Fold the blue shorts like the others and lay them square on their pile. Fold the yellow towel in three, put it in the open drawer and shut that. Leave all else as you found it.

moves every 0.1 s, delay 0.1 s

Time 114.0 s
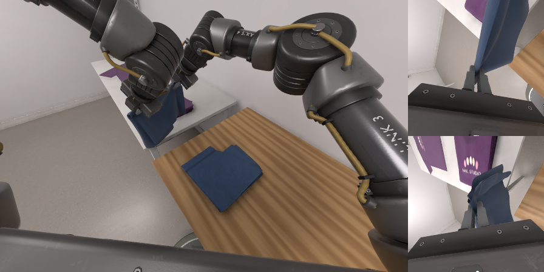C548 R471576396446575539564566461007e552523321 L445576353445574539563567461007e444482308 E505548

B496500494
B489500477
R503498499 L502499499 B480501459
B473501444
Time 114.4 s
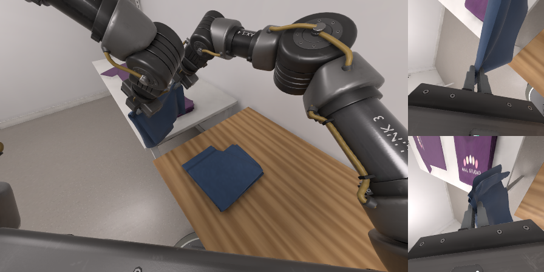C548 R472577396446575539564566460007e552523320 L445577353445574539564567461007e445482307 E505548

R505496497 B468502437
L502498497 B467502434
B469502438
B474501449
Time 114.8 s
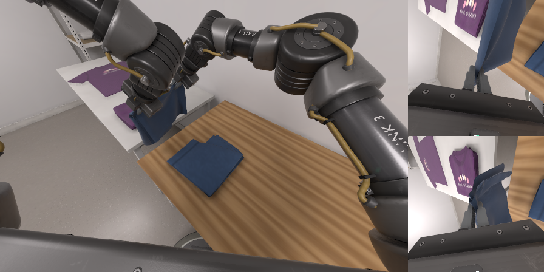C548 R472576396446575539563567461007e552523322 L445576354445574539563567462007e444482309 E505548

B481501464
R497501501 B490500481
L498500501
R497502502 L497501502
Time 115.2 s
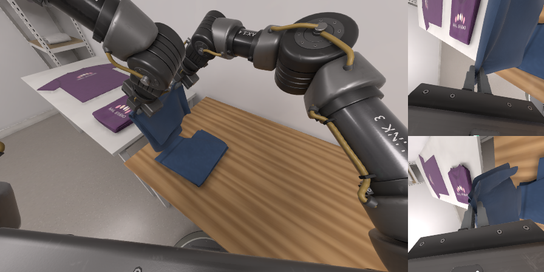C548 R472576396446574539564567461007e552523322 L445576354445574539563567462007e444482309 E505548

R498501502
hold
hold
hold
